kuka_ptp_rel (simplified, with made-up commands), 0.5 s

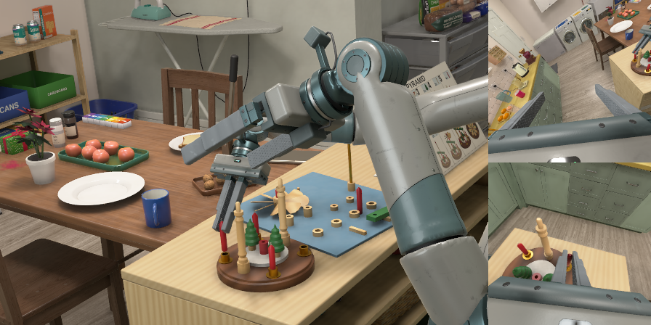R joints 66 6 -49 45 -94 74 -64, 788 64 115, 2 71 -71, 100 -3 0, 12. L joints -9 74 65 129 -98 91 0, 460 554 491, 86 1 -52, -21 -91 -36, 128. Torso joints 746. Base. Camera -105 1473 876, 47 -81 -35, -88 -47 -9

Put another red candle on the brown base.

R: PTP_REL {A1 -0.71, A2 -0.74, A3 -0.26, A4 -2.50, A5 0.03, A6 -1.04, A7 -2.41}
R: GRIP(0.0)
L: PTP_REL {A1 -0.02, A2 0.04, A3 -0.06, A4 -0.01, A5 -0.03, A6 -0.06, A7 0.03}
